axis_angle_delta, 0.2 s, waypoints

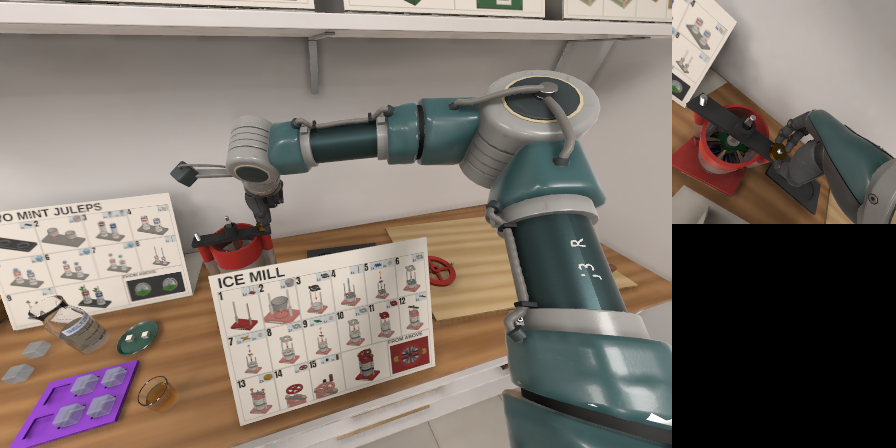R 571 34 265, 0 0 -100, 100 9 0, 17, tips 11 30 123, 25 64 125, 4 60 124, -10 43 56, -22 42 51. Base. Head -14 37. Camera 137 -25 570, 77 -20 -61, -25 -97 0

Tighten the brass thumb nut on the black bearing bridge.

position: 0.0 0.2 0.0; rotation: 0.04 0.03 -1.00 2.0; gripper: 0.2; thumb: 1.8 3.6 -1.7; index: -0.4 -2.1 -0.8; middle: 0.0 -1.3 -0.7; ring: 0.0 0.0 0.0; little: 0.0 0.0 0.0
